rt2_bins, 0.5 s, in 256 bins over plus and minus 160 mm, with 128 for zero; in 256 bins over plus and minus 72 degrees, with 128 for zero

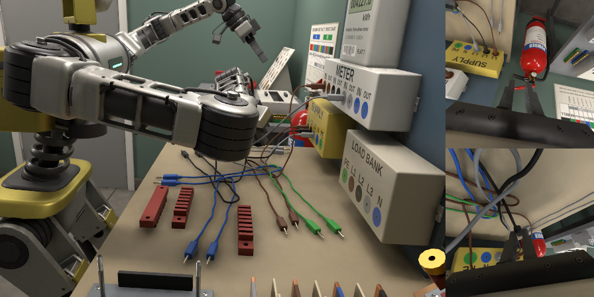R 455 95 70, 44 48 -76, -73 68 0, 12. L 483 326 266, 64 -5 -77, 8 100 0, 21. Base. Camera 306 -764 334, 5 95 -32, 100 -4 4

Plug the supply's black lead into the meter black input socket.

0 118 122 219 130 126 94 254 128 128 128 128 128 128 207 128 128 128
